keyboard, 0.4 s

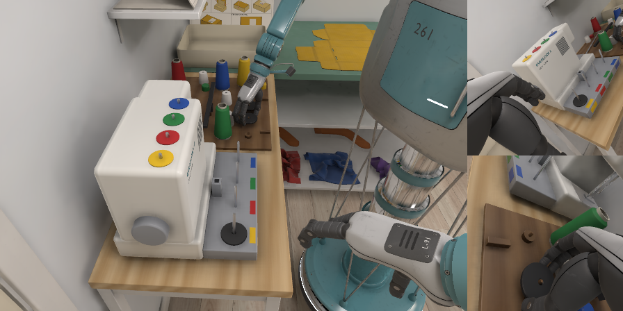R 47 595 855, 0 100 0, -68 0 -73, 49, tips 15 14 124, 21 79 125, 4 79 125. L 148 369 214, -8 96 26, 82 21 -53, 96, tips 15 12 123, 21 -106 124, 4 -106 125. Base. Camera 624, 0 66 75, 100 0 0

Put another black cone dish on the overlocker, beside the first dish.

R> d1 r29 s19 x15 thumb 0 1 0 index 0 -1 0 middle 0 -1 0
